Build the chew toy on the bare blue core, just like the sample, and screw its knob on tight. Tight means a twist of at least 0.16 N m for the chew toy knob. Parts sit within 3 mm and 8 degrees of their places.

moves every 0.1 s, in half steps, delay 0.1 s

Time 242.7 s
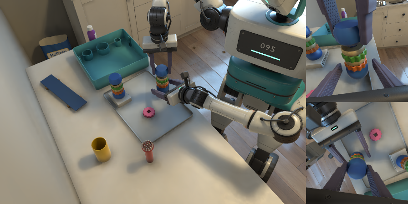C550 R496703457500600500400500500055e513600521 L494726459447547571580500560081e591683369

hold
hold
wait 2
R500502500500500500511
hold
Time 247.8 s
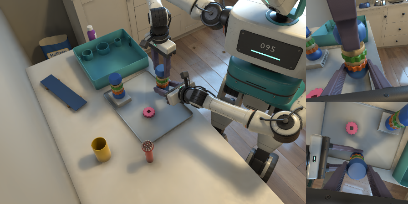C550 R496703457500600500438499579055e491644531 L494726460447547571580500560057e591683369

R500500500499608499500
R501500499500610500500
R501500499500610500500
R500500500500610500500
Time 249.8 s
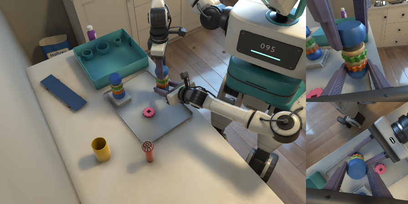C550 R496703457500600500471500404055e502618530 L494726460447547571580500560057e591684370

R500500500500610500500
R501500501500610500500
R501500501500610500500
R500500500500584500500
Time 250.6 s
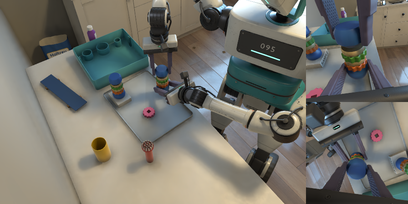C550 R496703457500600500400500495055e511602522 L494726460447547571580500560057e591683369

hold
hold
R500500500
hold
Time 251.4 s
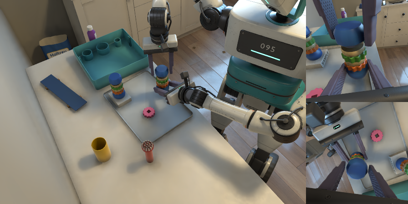C550 R496704457500600500400500492066e511602522 L494726460447547571580500560057e591683369

R500500500500402500500
R500500500500398500500
R500500500500398500500
R500500500500398500500
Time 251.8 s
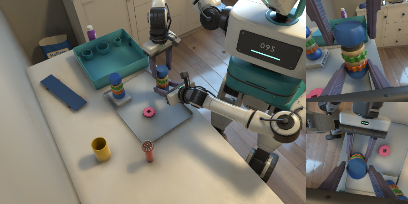C550 R496704457500600500427500431066e505612528 L494726460447547571580500560057e591683369

R500500500500398500500
R500500500500398500500
R500500500501398501500
R500500500501398501500
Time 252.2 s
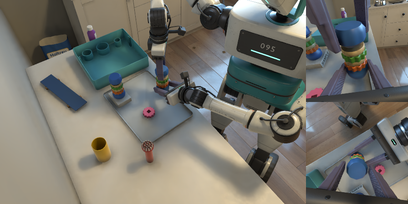C550 R496703457500600500496500400066e500622531 L494726460447547571580500560057e591683369

R500500500500398500500
R501500501500398500500
R500500500500398500500
R501500499500398500500
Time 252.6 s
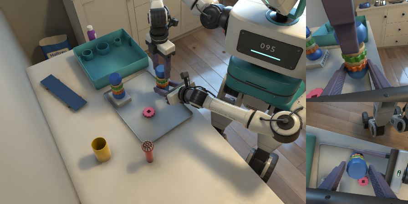C550 R496703457500600500567500426066e496630532 L494726460447547571580500560057e591683369

R500500500500398500500
R501500501500398500500
R500500500500398500500
R500500500500398500500
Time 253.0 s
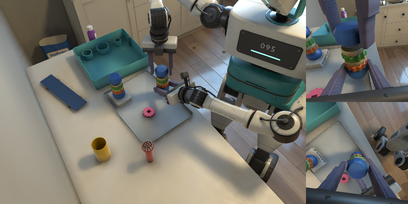C550 R496703457500600500600500494066e494636532 L494726460447547571580500560057e591683369

R500500500500398500500
R500500500501398501500
R500500500501398501500
R500500500501398499500
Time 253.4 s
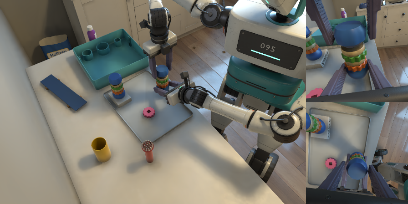C550 R496703457500600500575500566066e493640532 L494726460447547571580500560057e591683369

R501500501501398499500
R501500501500398500500
R500500500500398500500
R500500500500398500500
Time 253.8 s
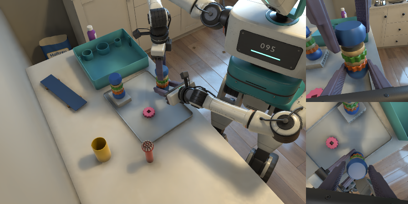C550 R496704457500600500518500598066e492642532 L494726460447547571580500560057e591683369

R500500500500398500500
R500500500500406500500
R500500500500442500500
R500500500500480500500
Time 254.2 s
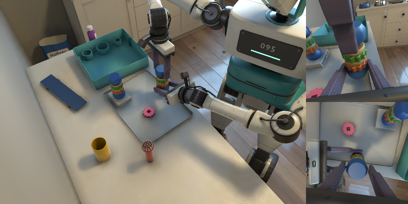C550 R496704457500600500438500578066e491644531 L494726460447547571580500560057e591683369

hold
R500500500500500500478
hold
hold
hold
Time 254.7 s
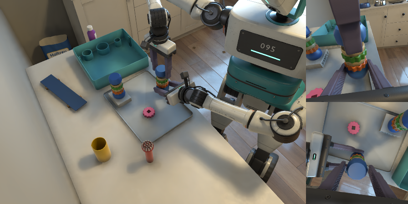C550 R496704457500600500431500572066e491644531 L494726460447547571580500560057e591683369

hold
hold
R500500500501508501500
R500500500501546501500
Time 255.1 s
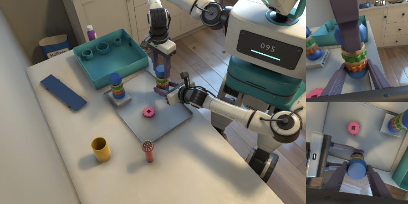C550 R496704457500600500431500572055e491644531 L494726460447547571580500560057e591683369

R500500500500586500500
R501500501500606500500
R501500501500610500500
R500500500500610500500
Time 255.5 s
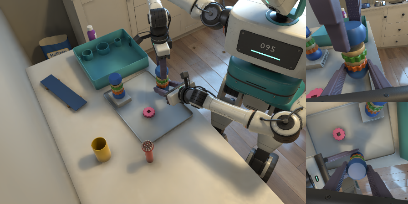C550 R496704457500600500489500599055e491643531 L494726460447547571580500560057e591684369

R500500500500610500500
R500500500500610500500
R500500500500610500500
R500500500500610500500
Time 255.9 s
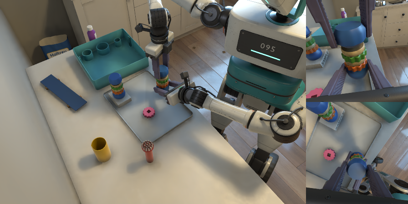C550 R496704457500600500566500575055e492640532 L494726460447547571580500560057e591684369

R500500500500608500500
R500500500500608500500
R500500500500610500500
R500500500500610500500e506484500
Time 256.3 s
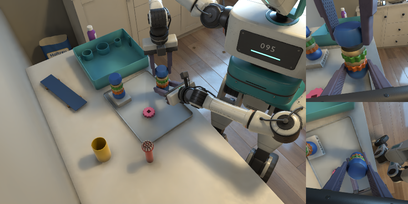C550 R496704457500600500600500503055e494636532 L494726460447547571580500560057e591683369

R500500500500610500500
R500500500500610500500
R501500499500610500500
R501500499500610500500
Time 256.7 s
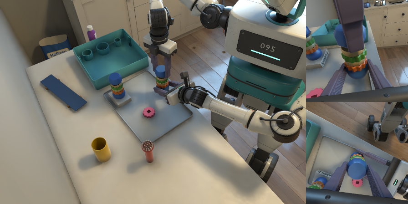C550 R496704457500600500569500428055e495632532 L494726460447547571580500560057e591683370

R500500500500610500500
R500500500500610500500
R500500500500610500500
R500500500500610500500
